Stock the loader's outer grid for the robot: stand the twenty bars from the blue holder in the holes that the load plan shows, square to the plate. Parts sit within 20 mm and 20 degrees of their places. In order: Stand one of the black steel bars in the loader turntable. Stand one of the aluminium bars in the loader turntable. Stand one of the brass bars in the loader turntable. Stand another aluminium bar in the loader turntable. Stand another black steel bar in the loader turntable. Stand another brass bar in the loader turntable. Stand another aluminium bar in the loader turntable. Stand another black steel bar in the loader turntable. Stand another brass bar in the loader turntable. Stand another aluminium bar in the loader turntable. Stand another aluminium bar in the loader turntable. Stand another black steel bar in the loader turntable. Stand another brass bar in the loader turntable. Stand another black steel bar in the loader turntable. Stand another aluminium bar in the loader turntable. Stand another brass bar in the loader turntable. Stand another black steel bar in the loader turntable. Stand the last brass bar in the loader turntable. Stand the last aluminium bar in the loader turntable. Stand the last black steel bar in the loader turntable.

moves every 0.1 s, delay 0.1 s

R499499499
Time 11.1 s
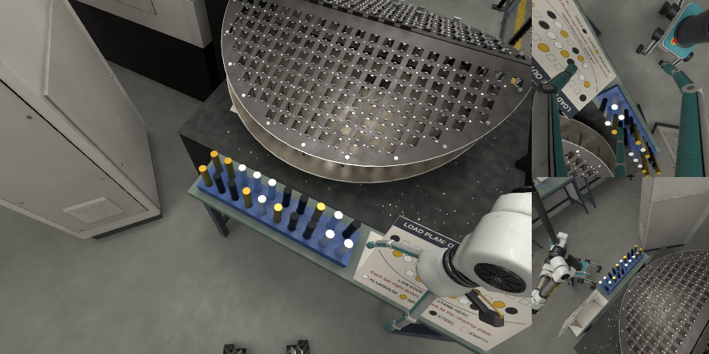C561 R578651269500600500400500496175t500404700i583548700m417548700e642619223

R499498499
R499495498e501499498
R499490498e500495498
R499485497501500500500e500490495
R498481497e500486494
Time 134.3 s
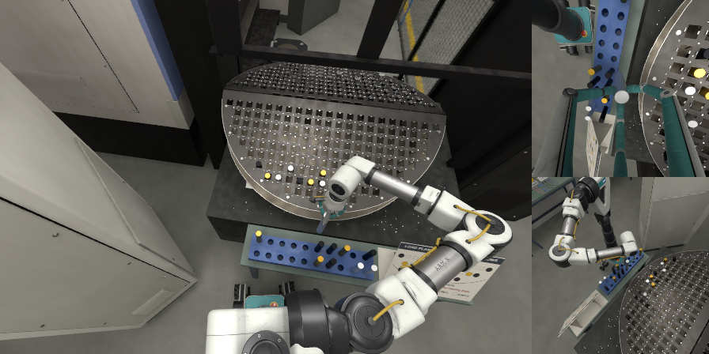C561 R566749345500600497548503588020t500486698i515510699m485509698e635656297

R530481560508504498500e500491502
R529482560507503499500
R528485561506503499500
R526489562505503499500
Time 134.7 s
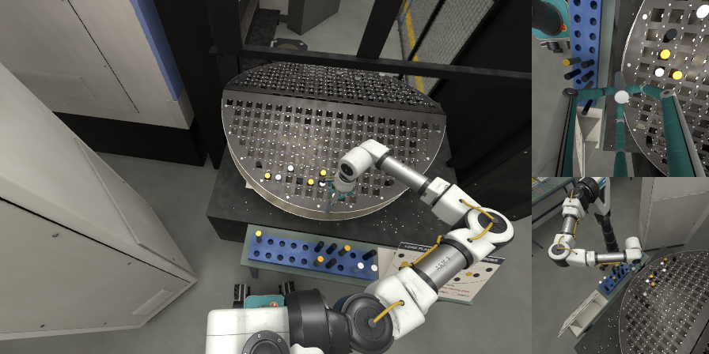C561 R576744365502600504551495586020t500486698i515510699m485509698e635653298

R522495562504503499500
R517501559t500539482m551472468
R512505549502502499500
R507506536
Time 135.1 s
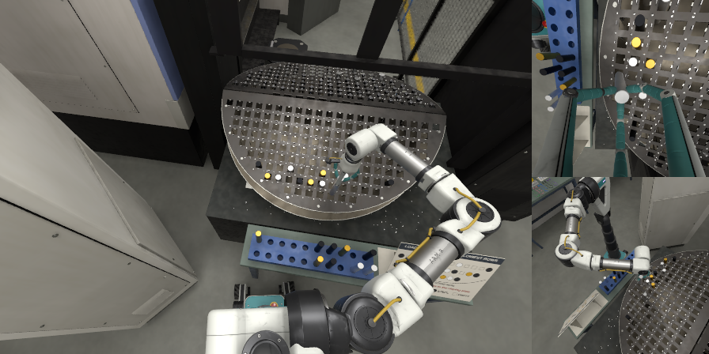C561 R583743384502600507554493584020t500486698i515510699m485509698e630654304

R504504521
hold
hold
hold
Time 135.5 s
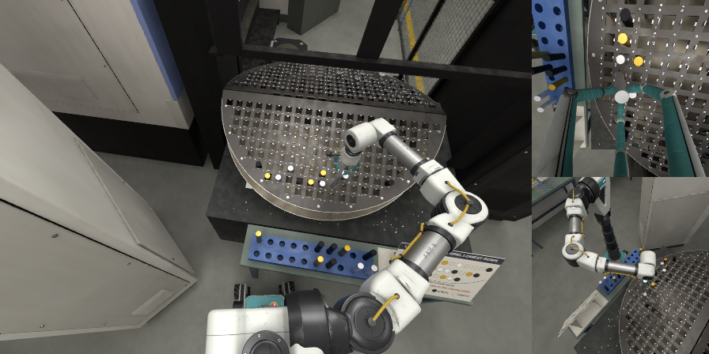C561 R585745392503600508554492583020t500486698i515510699m485509698e626655309

R498498499501500500500
hold
hold
R498501498501500499500
R497505498502500499500t500538482i448467465m552472467
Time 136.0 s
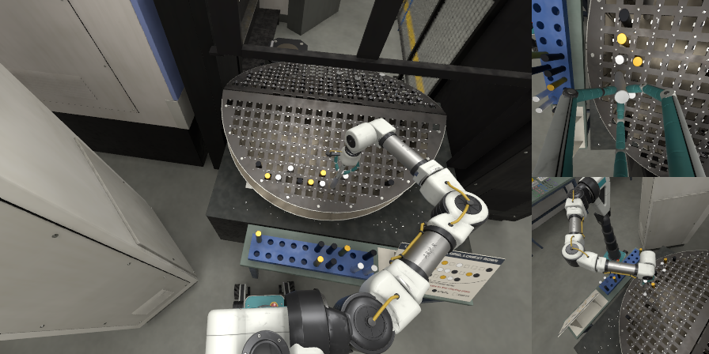C561 R585745392503600509554491583020t500486698i515510699m485509698e626655309

R497507499
R498506501
R499504504
R500502506502500499500
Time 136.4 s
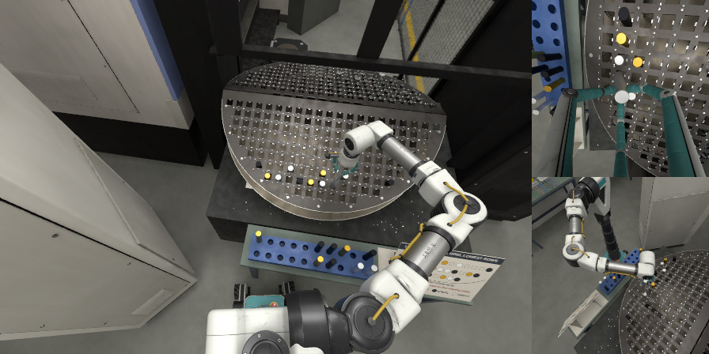C561 R584748392504599510554490583020t500486698i515509699m485510698e626656310

R499506501505500499500e504500495
R498513493510500498500
R497525486514500498500
R496537483517500497500
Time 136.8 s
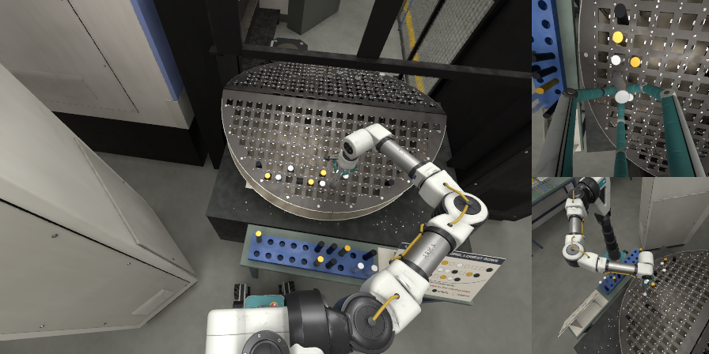C561 R585751393505599516554484582020t500486697i516509699m486510698e626656309

R496549485517500497500t500537483i447469465m550471467
R496555491516500498500
R497553498511500499500
R498546504
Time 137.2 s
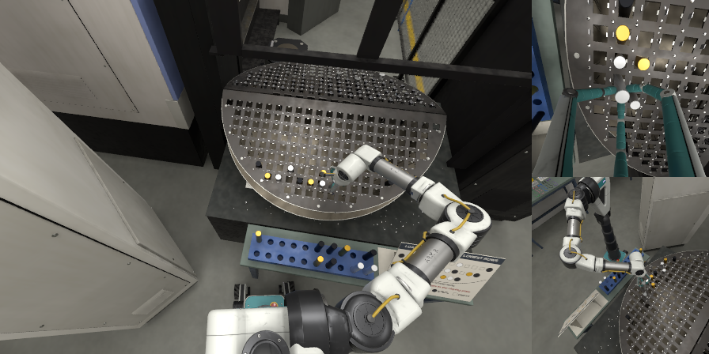C561 R584766391508594533554468578020t500486697i516509699m486510698e630660304

R499535506
R500525505
R500514502
hold
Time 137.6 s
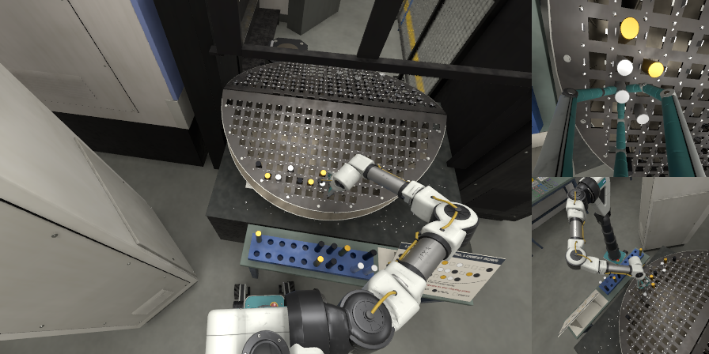C561 R584778393508593536554466577020t500486697i516509699m486510698e627666306

hold
R499499499
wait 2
R499500499t501528489i458476476m539477478
Rt500510497i484491495m514492495
Rt500499500i501500500m500500501
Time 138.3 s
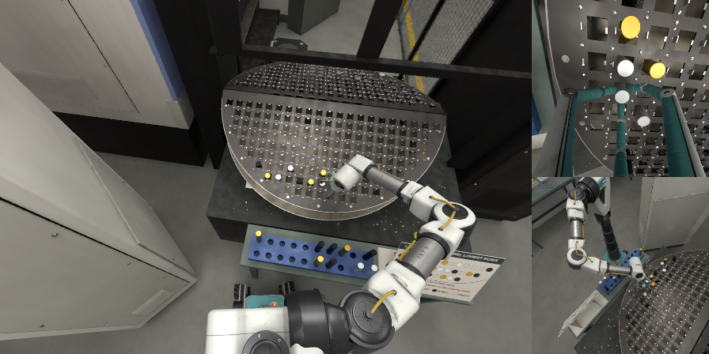C561 R584779393508593536554466577020t500486697i516509699m486510698e627667307

R499497498t500499500i501500500m499501500
R498483493t500499500i501501500m499501500e506490494
R498468485499499500500t500499500i501501500m499501500
R497464467497498500500t500494500i505503500m496502500
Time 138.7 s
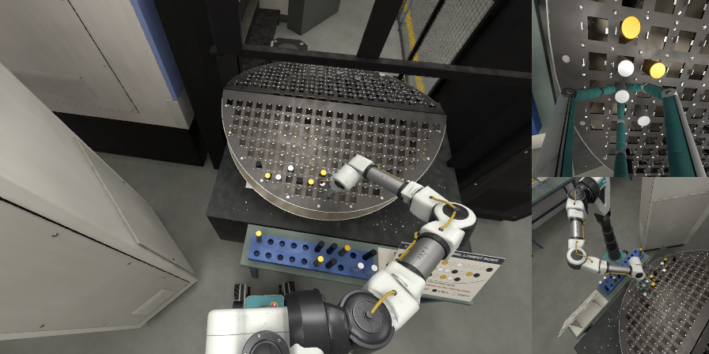C561 R584778393508593536554465577026t500483698i518511700m483511699e627666306

R495472449494497501500t500491501i507504499m493503500
R495489437492497501500t500492501i505503499m494502500
R496503431491497501500t500495501i502501500
R496512429490496501500
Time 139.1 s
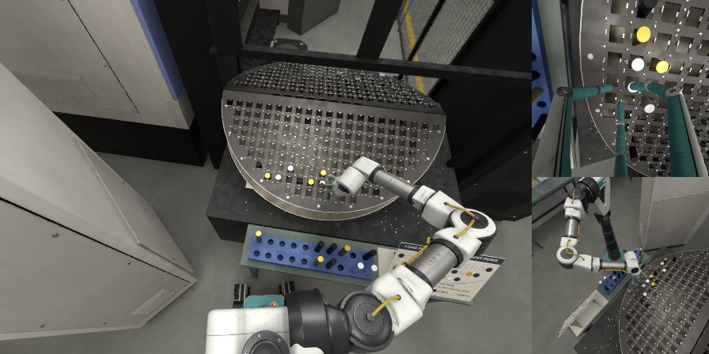C561 R583770380506594532552469580041t500475699i524514699m477514699e634661299

R496516428489496501500
R496517429489496501500e513499474
R496518429489496502500
R496519429489496502500
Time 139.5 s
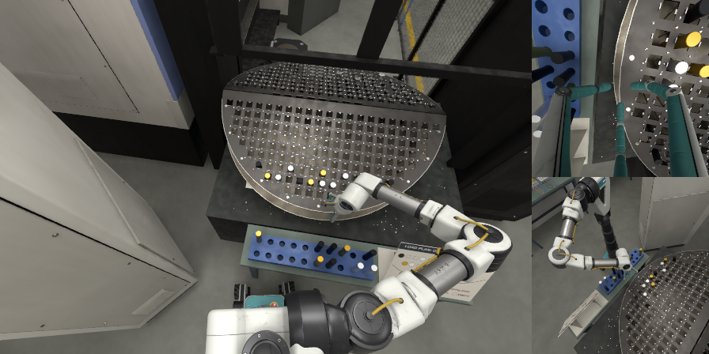C561 R582774357504597522549479585043t500473699i525514699m476514699e638662290

R496519428489496502500
R496520429490496501500
R495522430490496501500
R495525433490496501500
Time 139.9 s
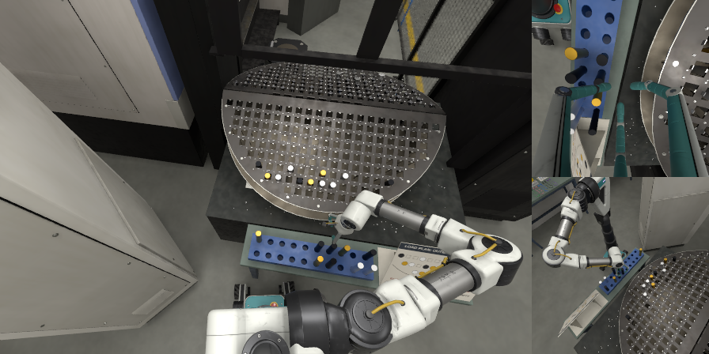C561 R581781334502599511545489589043t500473699i525514699m476514699e641662282

R496527438491496501500
R497526449493497501500
R497522462
R498514477
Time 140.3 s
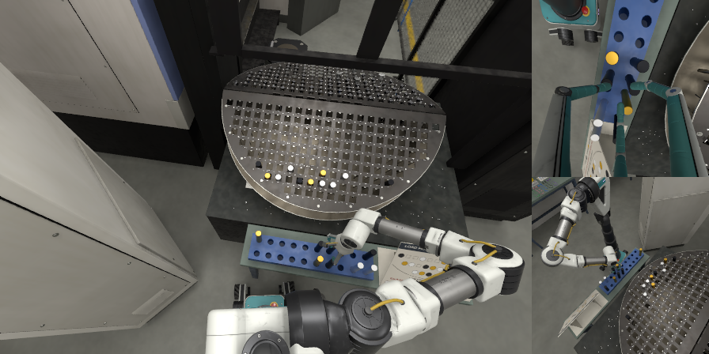C561 R580790314500600502541498591043t500473699i525514699m476514699e642665278

hold
hold
hold
hold
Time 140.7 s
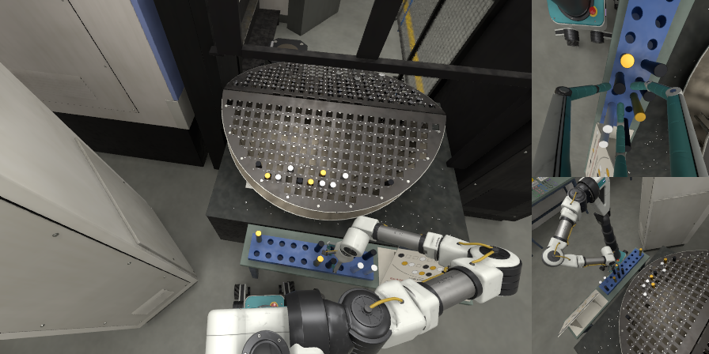C561 R580793309500600500541500591043t500473699i525514699m476514699e642666278

hold
R499509500t500504500i496497500m503498500e498501506
R499518500
R499523500t500504500i496498500
R499522499t500504500i496498500m503498500
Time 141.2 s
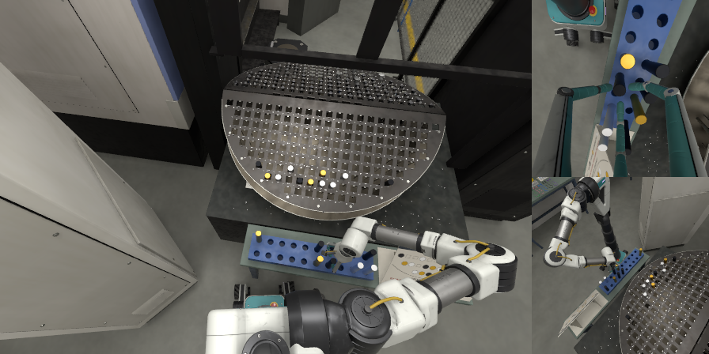C561 R580797309500600500541500591035t500476699i521512699m479512699e642667280

R499515499t500504500i496498500m503498500
Rt500504500i496498500m503498500
Rt500498500i496498500m503498500
Ri496498500m503498500
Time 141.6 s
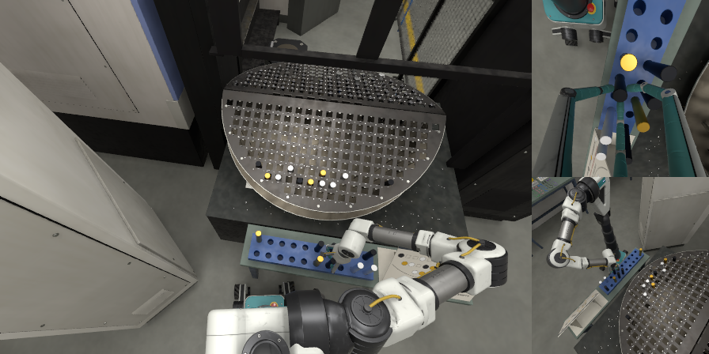C561 R580802309500600500541500591027t500480699i517510699m482510699e640669283

Ri496497500m503498500
Ri500499500m503498501
Rm503498500
Rt500512497i484491494m514492495
Rt500521493i473485488m524486489
Rt500522492i471484486m527485487
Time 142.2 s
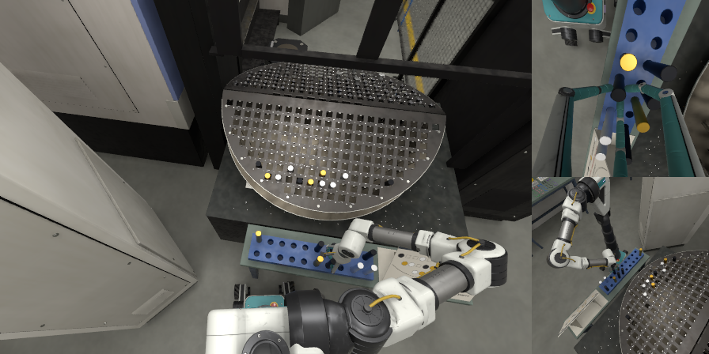C561 R580802309500600500541500591022t500479699i514508699m486508699e640669283

Rt500525491i467481483m532481484
Rt500529489i462477479m536478480
Ri462476479
Rt500530488i461476478m537477479
Ri461475477m538477478
Rt500532487i460474476
Ri459474476m539476477
Rt500533487i458473475m540475476
Rt500534486i457472474m541474475
Ri456472473m542474474
Rt500535485i456471472m543473474
Rt500536484i455470471m544473472
Rt500537484i454470470
Rt500538483i453469469m545472471
Ri452469468m546471470
Rt500539482i452468467m547471469
Rt500540482i451467466m548470468
R499488498
R499471498
R498451499
